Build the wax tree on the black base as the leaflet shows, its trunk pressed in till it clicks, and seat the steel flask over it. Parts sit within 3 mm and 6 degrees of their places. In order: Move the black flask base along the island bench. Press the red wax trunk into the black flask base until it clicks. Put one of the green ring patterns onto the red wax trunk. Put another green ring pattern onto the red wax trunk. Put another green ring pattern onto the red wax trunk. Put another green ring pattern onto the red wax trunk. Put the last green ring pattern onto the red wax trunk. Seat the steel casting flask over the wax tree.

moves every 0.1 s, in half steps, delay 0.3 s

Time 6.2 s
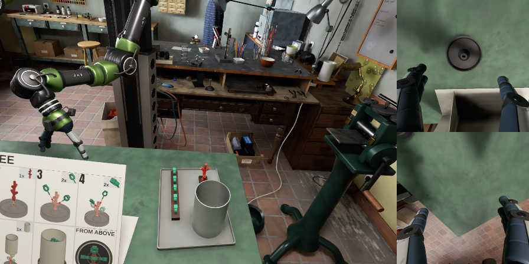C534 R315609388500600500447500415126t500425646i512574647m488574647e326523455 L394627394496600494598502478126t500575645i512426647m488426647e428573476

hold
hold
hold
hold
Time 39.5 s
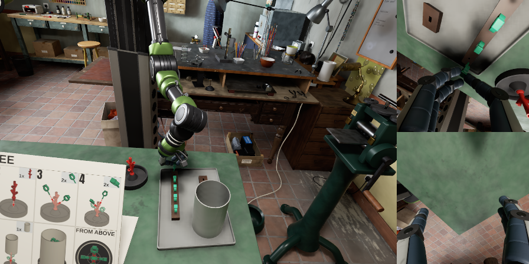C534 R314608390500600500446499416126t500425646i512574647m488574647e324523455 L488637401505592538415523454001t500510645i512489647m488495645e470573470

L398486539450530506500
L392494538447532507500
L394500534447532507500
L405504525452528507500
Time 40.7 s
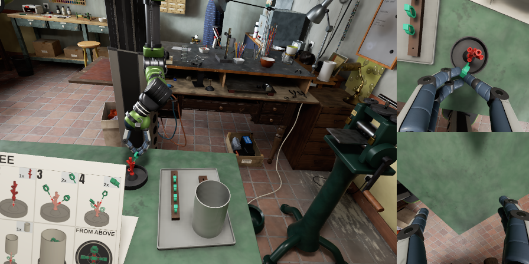C534 R313608390500600500446499416126t500425646i512574647m488574647e324523455 L453634409500596470401495485001t500510645i512489647m488496645e454586513

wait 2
L499500502499496497500
L497502501498492495500
L496504500497490492500
L495506497
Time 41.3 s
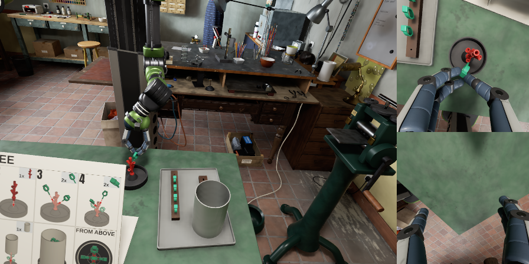C534 R313608390500600500446499416126t500425646i512574647m488574647e324523455 L453634409499595469401495486001t500510645i512489647m488496645e454586513

L496508496
L496508494
L497508492
L499508493
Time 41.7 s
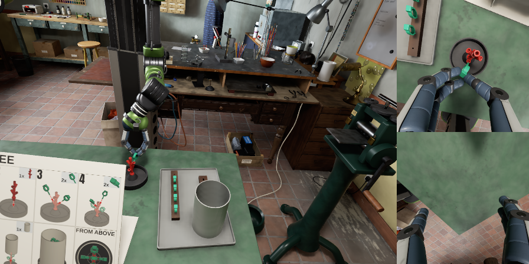C534 R314608390500600500446499416126t500425646i512574647m488574647e324523455 L453635409503595469402497482001t500510645i512489647m488495645e453586515

L498508495
hold
hold
hold
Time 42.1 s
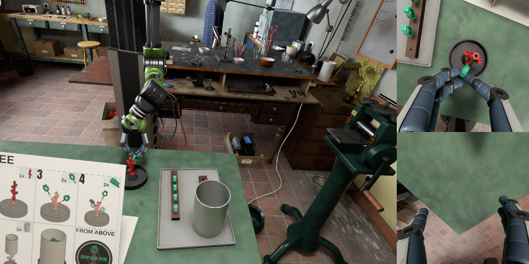C534 R313608390500600500446499416126t500425646i512574647m488574647e324523455 L452636407504595468402498482001t500510645i512489647m488495645e453586514

hold
hold
Lt500498500i500504499
L501498503t500501500i500501500
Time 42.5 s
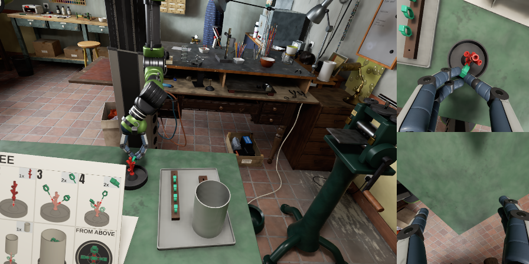C534 R313608390500600499446499416126t500425646i512574647m488574647e324523455 L452637406504595468402498482001t500510645i512489647m488496645e453586513

Lt500502500i500498500m500498500
Lt500503500i500497500m500497500
Lt500504499i500496499m500495500
Lt500507500i500494500m500490501
Li500496500m500490501
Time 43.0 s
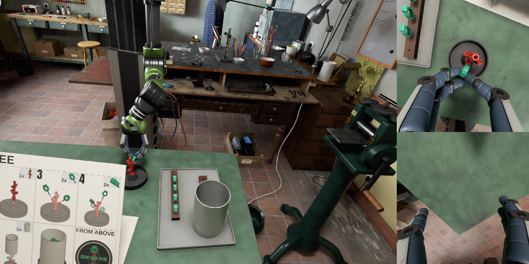C534 R313608390500600500446499416126t500425646i512574647m488574647e324523455 L452637406504595468402498482003t500512645i512487647m488495645e453586513

Lm500492501
hold
hold
hold
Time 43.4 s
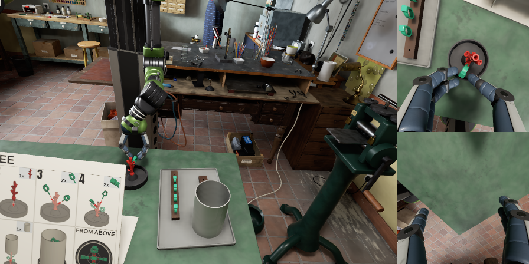C534 R313608390500600500446499416126t500425646i512574647m488574647e324523455 L452637406504595468402498482017t500518645i512482647m488485646e453586513

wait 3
L502494505t500509500i500491499m500491500
L502488510t500510500i500490499m500489500
L505478518i500491500
L508470524499502497500
L509462522496514489500
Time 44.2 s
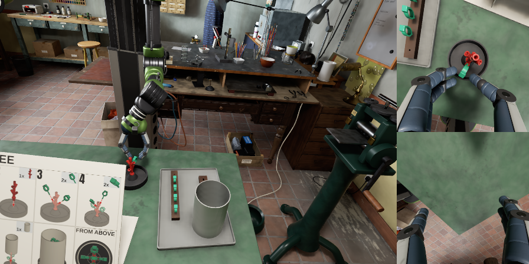C534 R313608390500600500446499416126t500425646i512574647m488574647e324523455 L452637407504595468402498482027t500523645i512479646m488479646e453586513

L510456516494530477500
L516450508490546466500
L521446497487558458500
L529448486487562454500
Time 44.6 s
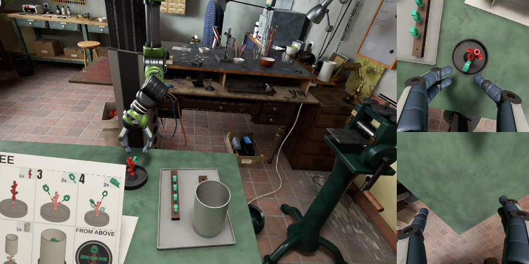C534 R313608390500600500446499416126t500425646i512574647m488574647e324523455 L453632410506594467401501486039t500529645i512472647m488472646e453586516

L537456476488564452500
L545470464489564450500
L547484454492564449500
L551496447493564447500
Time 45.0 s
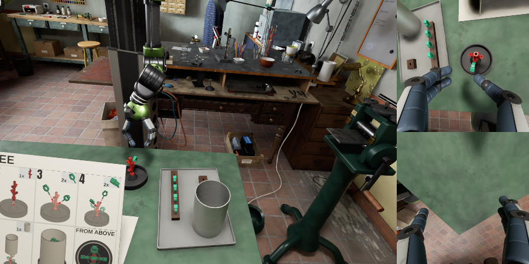C534 R313608390500600500446499416126t500425646i512574647m488574647e324523455 L457624409514590458403521512040t500529645i512472647m488472646e453586515

L553504442494566448500
L556508436496566449500
L558510433496566449500
L559512431498566450500
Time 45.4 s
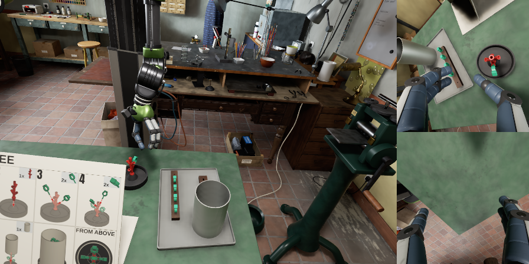C534 R313608390500600499446499416126t500425646i512574647m488574647e324523455 L466621400522580445428552546040t500529645i512472647m488472646e454586508

L557514430501566449500
L558514428501566449500
L557514430503566448500
L557514430503566448500
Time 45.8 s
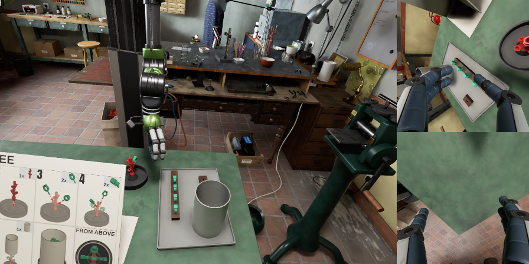C534 R313608390500600499446499416126t500425646i512574647m488574647e324523455 L476623388521573435468568566040t500529645i512472647m488472646e456585499

L554516431505566449500
L551520434507566450500
L547524436507566450500
L540532442509566451500
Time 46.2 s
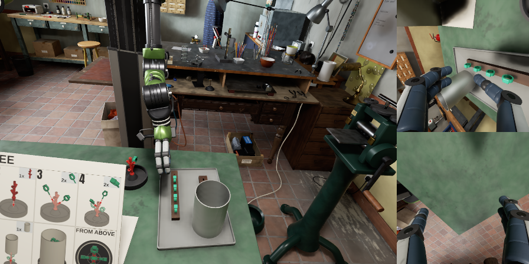C534 R314608390500600499446499416126t500425646i512574647m488574647e324523455 L484625377516569429509570571040t500529645i512472647m488472646e458583490

L532540449508564453500
L521546461508558457500
L512548472507550463500
L504540482506540474500
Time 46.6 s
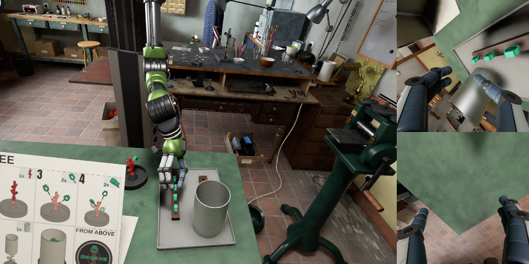C534 R314608390500600500446499416126t500425646i512574647m488574647e324523455 L493630365507569428559556559040t500529645i512472647m488472646e460580481

L500530491504528482500
L499516497
hold
hold
